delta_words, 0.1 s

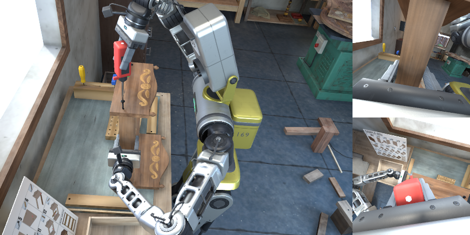R -112 529 823, -31 93 -18, -50 0 86, 42. L -90 869 824, -1 0 100, 100 0 1, 60. Base. Camera 1166, 7 67 74, 99 -11 0

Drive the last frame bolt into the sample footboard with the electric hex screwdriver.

R right 1 down 4 tipaway 0 close 10 L right 0 tipaway 0 close 10 B500500500
